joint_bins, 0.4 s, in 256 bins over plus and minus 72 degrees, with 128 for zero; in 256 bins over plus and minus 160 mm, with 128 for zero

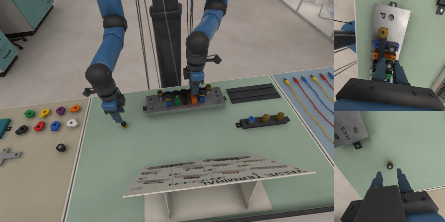R joints 0 3 94 0 -96 -90, 453 -215 87, 0 0 -100, 100 0 0, 42. L joints -21 -10 111 0 -101 -64, 353 109 112, 0 0 -100, 100 8 0, 23. Torso joints 830. Base. Camera 870 23 659, -60 -5 -80, 1 100 -7

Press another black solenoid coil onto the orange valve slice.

128 128 128 128 128 128 113 128 128 125 128 131 128 34 128 128 128 128
